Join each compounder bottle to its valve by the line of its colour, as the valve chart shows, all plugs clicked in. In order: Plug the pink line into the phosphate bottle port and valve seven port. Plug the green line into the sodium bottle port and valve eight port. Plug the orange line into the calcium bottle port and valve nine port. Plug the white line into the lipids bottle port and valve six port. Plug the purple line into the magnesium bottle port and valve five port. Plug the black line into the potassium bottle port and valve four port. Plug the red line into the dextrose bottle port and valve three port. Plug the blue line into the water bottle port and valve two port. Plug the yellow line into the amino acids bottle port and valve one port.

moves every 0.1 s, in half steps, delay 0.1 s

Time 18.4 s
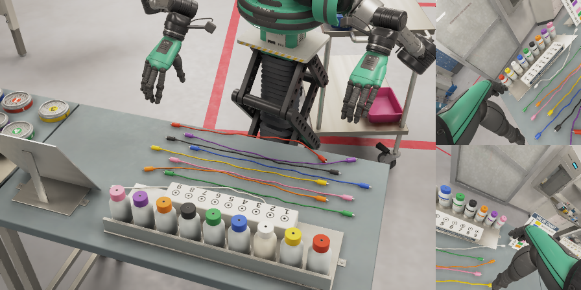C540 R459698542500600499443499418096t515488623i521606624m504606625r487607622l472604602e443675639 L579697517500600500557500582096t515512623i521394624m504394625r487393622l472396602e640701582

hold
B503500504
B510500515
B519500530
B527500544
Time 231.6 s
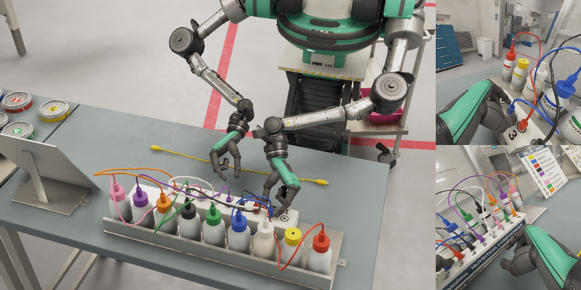C540 R498758518522550416403499474012t515528624i515565626m506544574r490540566l479540560e466714632 L524754481456574449424500565014t515474624i515433626m507457568r490459560l478460554e608706540

Lr500500504l501502503
Lm499500502r500500502l501502503
L501500502m499500502r500500502
L503498503m500500502
L510494511m500499502r500500502l500499501
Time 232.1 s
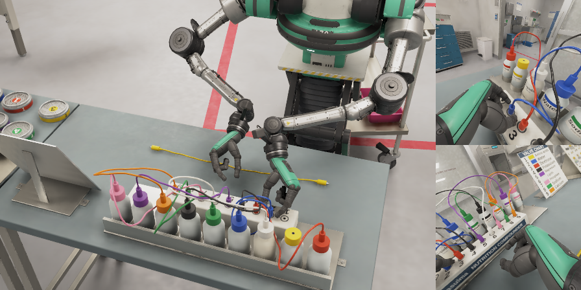C540 R498758518522550416403499474012t515528624i515565626m506544574r490540566l479540560e466714632 L525754481456574449424500565015t515474624i515432626m506457573r490459565l479462558e608707540

L517486519
L518486521502504493500l500499501
L517490517504510482500l500500501
L521492522508518468500
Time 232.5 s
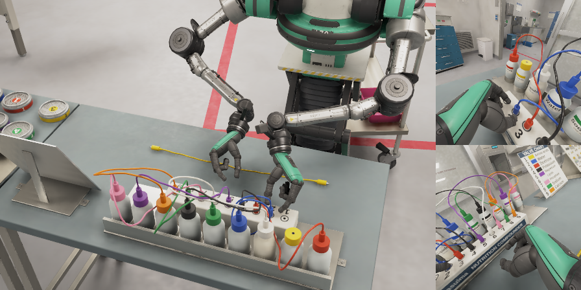C540 R498758518522550416403499474012t515528624i515565626m506544574r490540566l479540560e466714632 L528752485457575450425502566015t515474624i515432626m506456574r490459566l479461559e612706539

L531492529512524456500
L540492537514528449500e525472481
L544494540514530449500e525470481
L544496540514530449500e522472484
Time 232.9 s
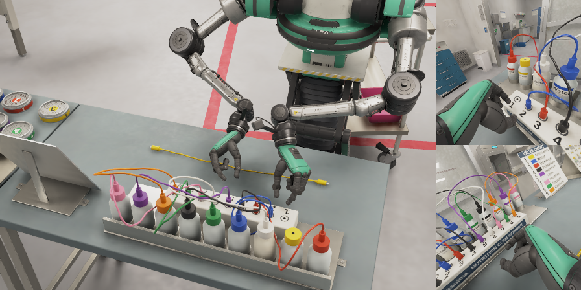C540 R498758518522550416403499474012t515528624i515565626m506544574r490540566l479540560e466714632 L537751493479591464444519581015t515474624i515432626m506456574r490459566l479461560e617702535

L544500540514528449500e517478488
L544502540514528449500e513478489
L542504541516528448500
L542508541516528448500
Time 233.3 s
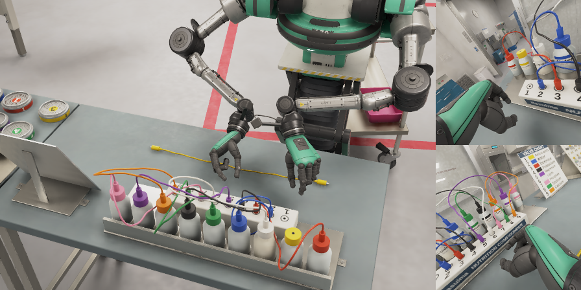C540 R498758518522550416403499474012t515528624i515565626m506544574r490540566l479540560e466714632 L547752501508596475471527592015t515474624i515432626m506456574r490459566l479461560e620697533

L540510543514530449500
R499494485503504501500 L539514546514530449500
R495484468504506501500e517520481 L537518546514528449500
R493462437509510501500 L535524547514528449500
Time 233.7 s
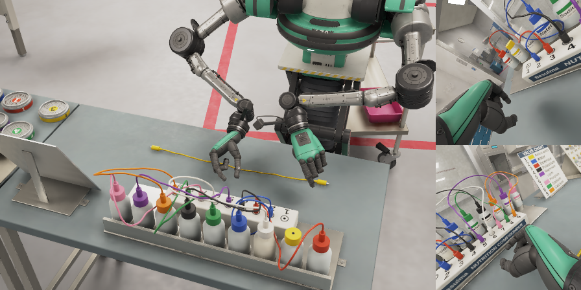C540 R497757516521551416403499476012t515528624i515565626m506544574r490540566l479540560e467715630 L555754510534592478497524597015t515474624i515432626m506456574r490459566l479461560e621695532

R493444412515514501500 L531526546514528449500e479492501
R500420396516516503500 L523526543514528449500e471492502
R508406396518516502500 L517524536513526451500
R516400401517516500500 L511522530511522460500
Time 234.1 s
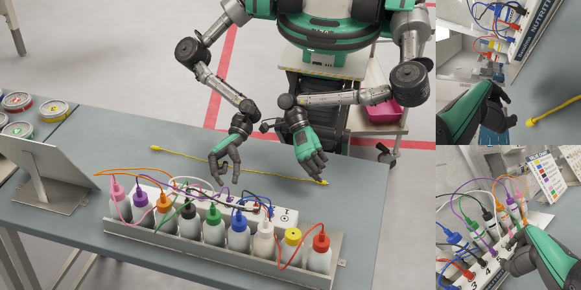C540 R496745498512559420401500485012t515528624i515565626m506544574r490540566l479540560e474717611 L563759519561576476524511597015t515474624i515432626m506456574r490459566l479461560e615694532

R523398403515518501500e560466375 L508514523507516472500
R528416397516518503500e574452373 L505510515505510483500
R530436386516516503500e592440375 L503506508503504490500
R524478392515516501500e596438392
